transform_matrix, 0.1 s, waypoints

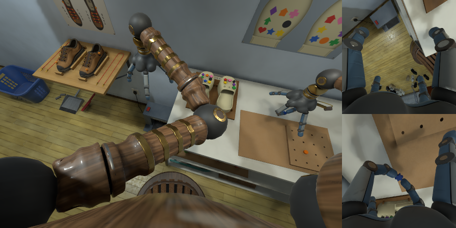R 541 -626 111, 0 0 -100, -28 96 0, 21, tips 0 -20 163, 135 0 167, 0 20 163, -137 0 165. L 634 126 258, 0 0 -100, 0 -100 0, 195, tips 0 110 179, 110 0 179, 0 -110 179, -110 0 179. Base. Camera 102 -3 857, 48 2 -87, 4 -100 0
right matrix: -0.960 -0.280 0.000 0.541 -0.280 0.960 -0.003 -0.626 0.001 -0.003 -1.000 0.111; gripper: 0.021; thumb: 0.000 -0.020 0.163; index: 0.135 0.000 0.167; middle: 0.000 0.020 0.163; ring: -0.137 0.000 0.165
left matrix: 1.000 -0.001 -0.001 0.634 -0.001 -1.000 -0.002 0.126 -0.001 0.002 -1.000 0.258; gripper: 0.195; thumb: 0.000 0.110 0.179; index: 0.110 0.000 0.179; middle: 0.000 -0.110 0.179; ring: -0.110 0.000 0.179
base: 0.000 0.000 0.000

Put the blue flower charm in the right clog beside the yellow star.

right matrix: -0.958 -0.287 0.002 0.571 -0.287 0.958 0.000 -0.581 -0.002 0.000 -1.000 0.119; gripper: 0.017; thumb: 0.000 -0.019 0.162; index: 0.140 0.000 0.162; middle: 0.000 0.019 0.161; ring: -0.137 0.000 0.164
left matrix: 1.000 0.000 -0.001 0.634 0.000 -1.000 0.001 0.126 -0.001 -0.001 -1.000 0.258
